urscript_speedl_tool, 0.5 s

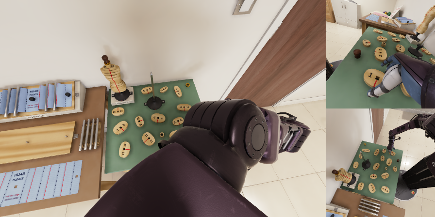R 201 696 243, -6 91 -42, -99 0 15, 49, tips 13 -3 104, 13 81 105, 5 36 62, -8 34 56, -18 33 50. Base. Head -49 61. Camera 730, 0 87 49, 100 0 0

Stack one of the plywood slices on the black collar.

speedl(in_tool([-0.019, 0.003, 0.030, -0.01, 0.00, 0.01]), a=5)
rq_move(143)
set_thumb([0.000, 0.013, 0.000])
set_index([0.000, -0.011, 0.000])
set_middle([0.000, 0.000, 0.000])
set_ring([0.000, 0.000, 0.000])
set_little([0.000, 0.000, 0.000])
set_base([0.000, 0.000, 0.000])
set_head([0.00, 0.00])
